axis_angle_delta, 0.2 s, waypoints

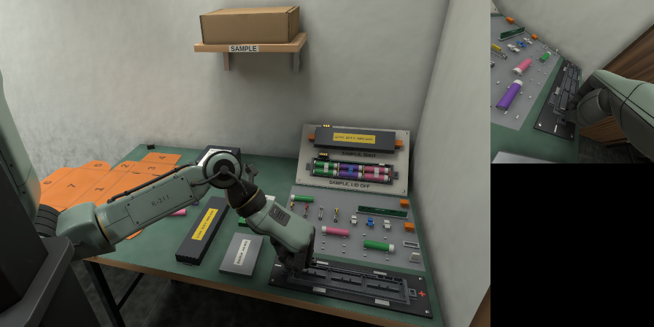R 117 -428 40, -5 -7 -100, -51 -86 9, 0, tips 19 45 149, 22 66 150, 8 53 80, -13 50 72. Base. Camera -344 -315 578, 86 -4 -51, -9 -99 -6

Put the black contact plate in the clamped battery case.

position: 0.0 0.0 0.1; thumb: 0.0 -0.3 0.0; index: 0.0 0.3 0.0; middle: 0.0 0.0 0.0; ring: 0.0 -0.1 0.1
